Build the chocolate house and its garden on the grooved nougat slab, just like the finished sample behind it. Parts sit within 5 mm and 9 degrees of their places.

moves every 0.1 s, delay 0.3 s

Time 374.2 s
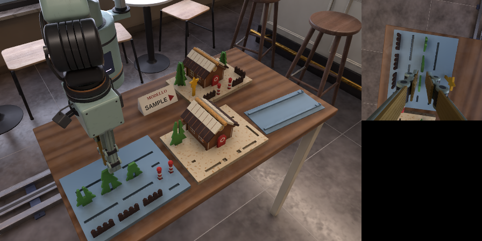C546 R453654359500600500442500582022e426490441

R500510500
R500507500
R500504500
R500502500
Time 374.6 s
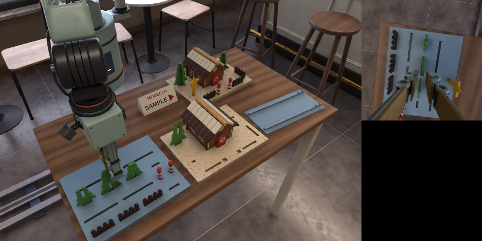C546 R453662359500600500443500582022e427494437

hold
R500500500500500500485
hold
hold
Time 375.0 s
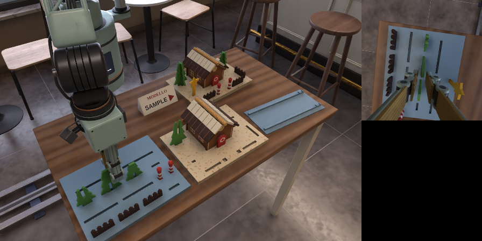C546 R453664359500600500443500582022e428494437

hold
hold
hold
hold
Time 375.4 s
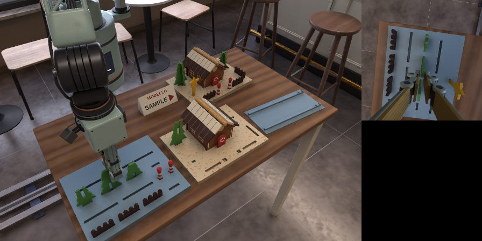C546 R453664359500600500443500582006e428494437

hold
R500497500
R500492500
R500484500
R501476501500501500500
R504469503500505500500
